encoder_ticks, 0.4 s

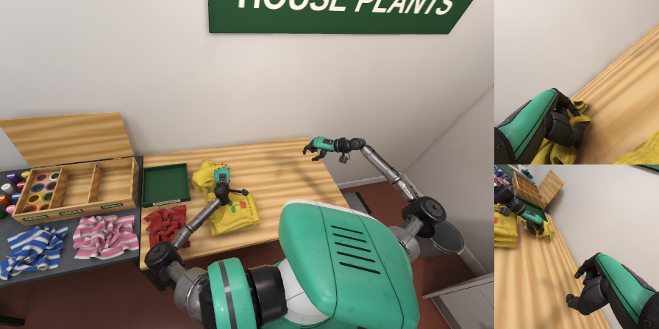R joints 80 76 -67 95 113 -50 -35, 565 -304 205, 19 18 -96, 68 68 27, 21, tips 15 22 124, 15 72 125, 7 43 74, -10 41 66, -22 39 60. L joints 54 36 -67 92 -4 -41 69, 647 82 25, 49 -10 -87, -85 19 -50, 2, tips 16 -35 121, 17 -59 122, 7 -44 72, -10 -40 64, -21 -39 57. Torso joints 232. Base. Camera -31 247 971, 60 -24 -76, -26 -96 10
2961,2908,1288,3132,3333,1479,1652,21,15,22,124,15,72,125,7,43,74,-10,41,66,-22,39,60,2664,2457,1283,3096,2002,1576,2829,2,16,-35,121,17,-59,122,7,-44,72,-10,-40,64,-21,-39,57,232,0,0,2048

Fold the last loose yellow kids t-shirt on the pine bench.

2961,2907,1288,3131,3333,1479,1652,21,15,22,124,15,72,125,7,43,73,-10,41,65,-21,39,60,2663,2456,1283,3095,2000,1576,2829,24,14,-22,124,15,-71,125,7,-44,74,-10,-40,66,-21,-39,60,233,0,0,2048
